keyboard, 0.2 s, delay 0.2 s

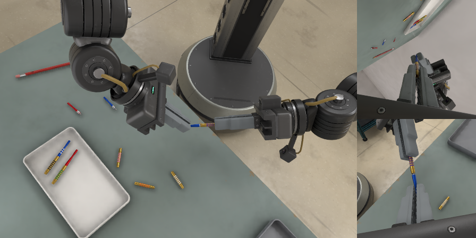R 68 506 225, 74 65 -17, -4 -22 -98, 3. L 141 496 225, -97 25 -2, -18 -76 -62, 5. Camera 636, 10 90 42, 99 -11 0

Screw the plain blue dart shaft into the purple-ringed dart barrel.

R> d1 s1 i4 q1 x3 L> d1 k17 e4 x5
